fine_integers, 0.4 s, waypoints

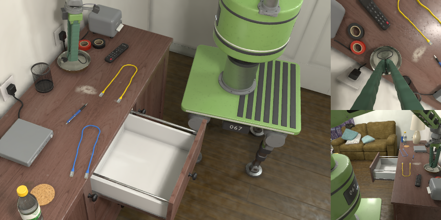R 760 367 269, 11 8 -99, -60 80 0, 0. Camera 166 1529 1336, 10 -67 -74, -97 -22 7
76009,36726,26947,-9618,28561,618,0

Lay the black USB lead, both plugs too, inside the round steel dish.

75700,36716,24772,-9908,29410,214,0
